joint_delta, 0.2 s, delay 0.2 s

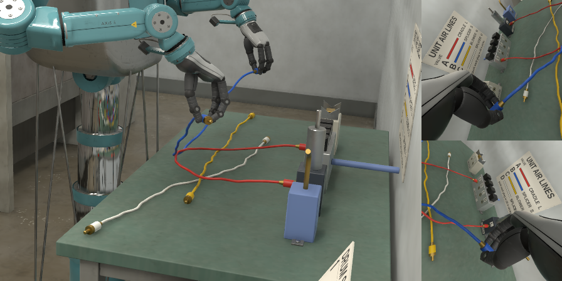R joints -9 52 -7 124 46 -59 -12, 368 -304 210, 12 -15 -98, 77 64 0, 12, tips 14 32 124, 21 59 125, 4 59 125. L joints -14 46 2 123 47 -61 -21, 362 322 206, 13 15 -98, -78 63 -1, 13, tips 15 -32 124, 21 -59 125, 5 -60 125. Torso joints 539. Base. Camera 703 -1625 567, -23 93 -29, 97 25 6

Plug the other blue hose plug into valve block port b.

R692434350451573430382488t501516495i499491497m501495498 L640537400403669488320487t501487496i499508497m500504498
